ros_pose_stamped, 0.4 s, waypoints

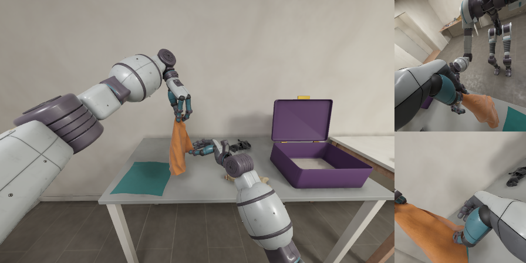R 860 14 1017, 30 92 -25, 95 -31 0, 44, tips 22 26 153, 30 90 154, 6 91 154. L 840 76 1188, 1 0 -100, 69 72 0, 0, tips 18 -50 153, 33 -59 154, 5 -63 155. Base. Head 0 24. Camera 239 0 1389, 91 0 -41, 0 -100 0
right_pose: {position: {x: 0.8605, y: 0.0140, z: 1.0173}, orientation: {x: -0.641, y: -0.465, z: -0.495, w: 0.357}}
right_gripper: {position: 0.0438}
right_thumb: {thumb_x: 0.0215, thumb_y: 0.0261, thumb_z: 0.1526}
right_index: {index_x: 0.0297, index_y: 0.0899, index_z: 0.1544}
right_middle: {middle_x: 0.0058, middle_y: 0.0906, middle_z: 0.1542}
left_pose: {position: {x: 0.8399, y: 0.0762, z: 1.1878}, orientation: {x: 0.373, y: 0.928, z: 0.000, w: 0.003}}
left_gripper: {position: 0.0000}
left_thumb: {thumb_x: 0.0179, thumb_y: -0.0497, thumb_z: 0.1534}
left_index: {index_x: 0.0325, index_y: -0.0588, index_z: 0.1538}
left_middle: {middle_x: 0.0049, middle_y: -0.0631, middle_z: 0.1555}
base: {forward: 0.0000, left: 0.0000, turn_left: 0.000}
head: {pan: 0.000, tilt: 0.420}

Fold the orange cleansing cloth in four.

right_pose: {position: {x: 0.8626, y: 0.0177, z: 1.0158}, orientation: {x: -0.641, y: -0.465, z: -0.496, w: 0.357}}
right_gripper: {position: 0.0441}
right_thumb: {thumb_x: 0.0217, thumb_y: 0.0259, thumb_z: 0.1526}
right_index: {index_x: 0.0297, index_y: 0.0897, index_z: 0.1542}
right_middle: {middle_x: 0.0057, middle_y: 0.0910, middle_z: 0.1542}
left_pose: {position: {x: 0.8403, y: 0.0761, z: 1.1882}, orientation: {x: 0.374, y: 0.928, z: 0.000, w: 0.003}}
left_gripper: {position: 0.0005}
left_thumb: {thumb_x: 0.0249, thumb_y: -0.0779, thumb_z: 0.1424}
left_index: {index_x: 0.0282, index_y: -0.0434, index_z: 0.1464}
left_middle: {middle_x: 0.0065, middle_y: -0.0524, middle_z: 0.1498}
base: {forward: 0.0000, left: 0.0006, turn_left: 0.000}
